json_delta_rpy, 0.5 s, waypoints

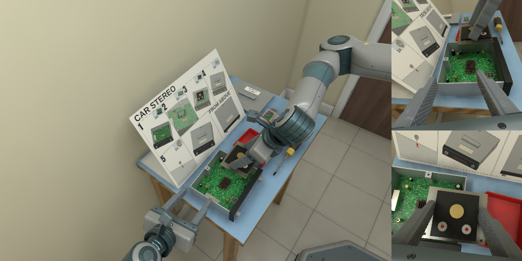R 597 -30 102, 49 -1 -87, -4 -100 -1, 79. L 639 168 102, 10 -88 -47, -99 -11 0, 70. Base. Camera 406 423 815, 40 -50 -77, -82 -56 -7

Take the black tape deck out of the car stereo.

{"right": {"position": {"x": -58.3, "y": -213.4, "z": 0.2}, "rotation": {"roll": -0.2, "pitch": 0.1, "yaw": -0.1}, "grip": 0.54}, "left": {"position": {"x": -0.1, "y": -0.2, "z": 0.1}, "rotation": {"roll": 0.1, "pitch": 0.0, "yaw": 0.0}}, "base": {"forward": -0.1, "left": 0.0, "turn_left": 0.0}}
